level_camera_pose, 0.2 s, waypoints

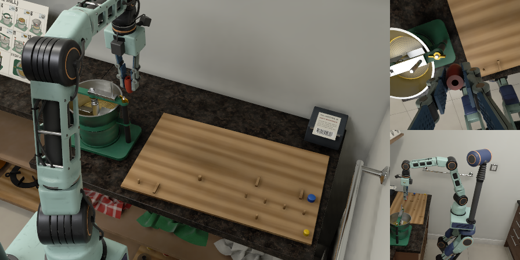R -171 891 1085, 0 100 1, 92 1 -40, 24. Base. Camera 2013, 2 71 71, 100 -2 0
R457723521500600501592501460024 B500500500

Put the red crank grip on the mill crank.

R449719527499600502593502464000
